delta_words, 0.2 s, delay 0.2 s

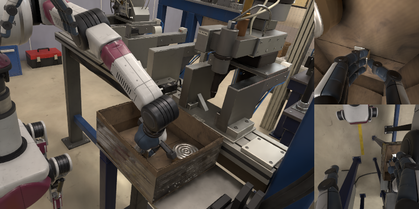R -261 160 589, 0 100 0, 75 0 66, 126, tips 0 -75 145, 23 74 147, 0 74 147, -23 74 147. L 20 515 608, -10 89 45, -72 25 -64, 0, tips 0 11 145, 23 -6 147, 0 -7 147, -23 -8 147. Camera 1349, 6 49 87, 99 -12 0

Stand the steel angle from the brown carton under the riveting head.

R right 0 L up 11 away 1 tipaway 0 close 1t500489496i500505498m500506497r500506497
